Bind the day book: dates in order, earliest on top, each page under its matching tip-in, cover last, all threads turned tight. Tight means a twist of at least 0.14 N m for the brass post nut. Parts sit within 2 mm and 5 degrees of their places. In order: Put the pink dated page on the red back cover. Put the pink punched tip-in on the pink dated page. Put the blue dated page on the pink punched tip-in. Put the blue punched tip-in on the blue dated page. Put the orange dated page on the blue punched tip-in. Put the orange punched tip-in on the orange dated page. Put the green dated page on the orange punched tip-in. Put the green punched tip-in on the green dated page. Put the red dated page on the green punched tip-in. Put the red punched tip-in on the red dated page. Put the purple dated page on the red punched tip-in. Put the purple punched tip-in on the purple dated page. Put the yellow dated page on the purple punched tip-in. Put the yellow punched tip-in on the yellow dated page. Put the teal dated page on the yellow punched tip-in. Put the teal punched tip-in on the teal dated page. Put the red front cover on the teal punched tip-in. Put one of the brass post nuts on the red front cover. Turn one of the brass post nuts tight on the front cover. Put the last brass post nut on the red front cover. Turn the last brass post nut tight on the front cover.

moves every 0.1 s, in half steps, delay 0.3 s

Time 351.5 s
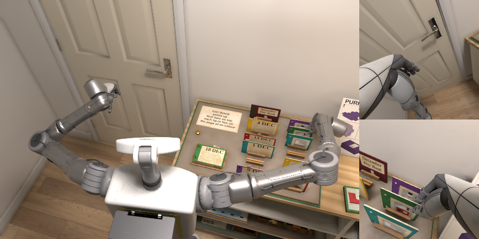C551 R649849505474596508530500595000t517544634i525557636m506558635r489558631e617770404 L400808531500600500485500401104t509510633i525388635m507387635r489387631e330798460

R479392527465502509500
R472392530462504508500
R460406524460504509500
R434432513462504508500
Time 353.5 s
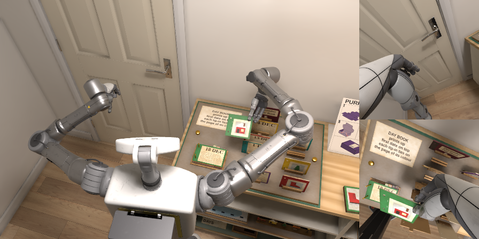C551 R566818502453550427527587541000t517544634i525557636m506558635r489558631e601757440 L400808531500600500485500401104t509510633i525388635m507387635r489387631e330798460

R398546481466504508500
R419574479465504509500
R442594477466504508500
R462600477470504506500
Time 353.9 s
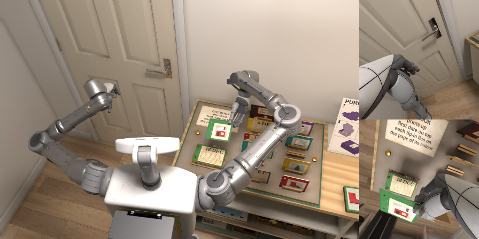C551 R545821500450533420524594524000t517544634i525557636m506558635r489558631e593759451 L399808531500600500485500401104t509510633i525388635m507387635r489387631e330798460

R476592480478504505500
R487568486488502503500
R495544493
R498520496
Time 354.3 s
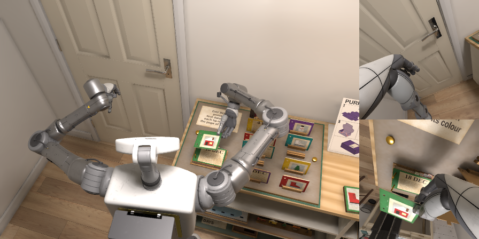C551 R530840495446508416519598497000t517544634i525557636m506558635r489558631e585773461 L400808531500600500485500401104t509510633i525388635m507387635r489387631e330798460

hold
hold
hold
hold
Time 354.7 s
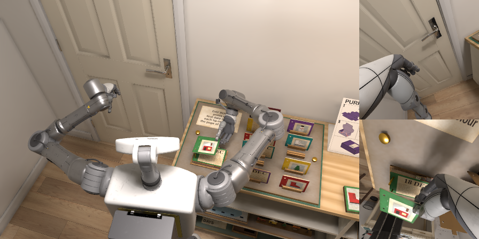C551 R529848494446505416518598494000t517544634i525557636m506558635r489558631e583781463 L399808531500600500485500401104t509510633i525388635m507387635r489387631e330798460

R504498498
R506500498e493496505
hold
R501498497
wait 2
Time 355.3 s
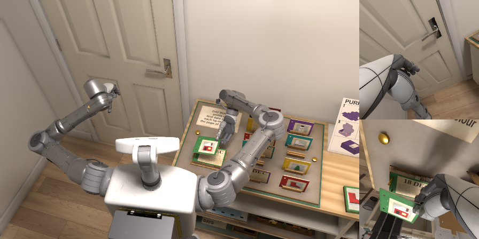C551 R530848494446505416518598494000t517544634i525557636m506558635r489558631e583781463 L399808531500600500485500401104t509510633i525388635m507387635r489387631e330798460

R493508499506498493500
R487518499512496488500
R488524498509496490500
R497524497
R501522497
